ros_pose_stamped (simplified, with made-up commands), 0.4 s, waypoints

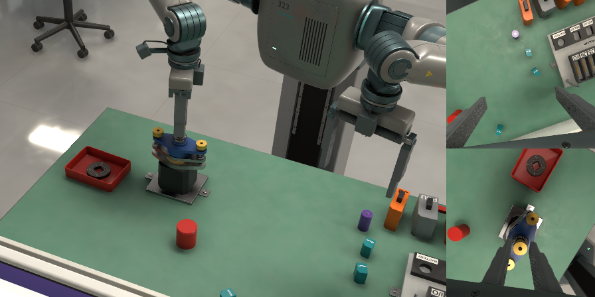R 578 -52 178, 0 0 -100, -85 -52 0, 32. L 582 372 265, 0 0 -100, 0 100 0, 128. Camera 1545 634 1051, -68 -40 -62, -56 83 8
right_pose: {position: {x: 0.5780, y: -0.0516, z: 0.1777}, orientation: {x: 0.873, y: -0.488, z: 0.000, w: 0.001}}
right_gripper: {position: 0.0322}
left_pose: {position: {x: 0.5822, y: 0.3715, z: 0.2649}, orientation: {x: 0.000, y: 1.000, z: -0.002, w: 0.002}}
left_gripper: {position: 0.1280}

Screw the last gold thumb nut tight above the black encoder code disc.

right_pose: {position: {x: 0.5788, y: -0.0516, z: 0.1778}, orientation: {x: 1.000, y: 0.022, z: 0.000, w: 0.002}}
left_pose: {position: {x: 0.5823, y: 0.3713, z: 0.2649}, orientation: {x: 0.000, y: 1.000, z: -0.001, w: 0.002}}
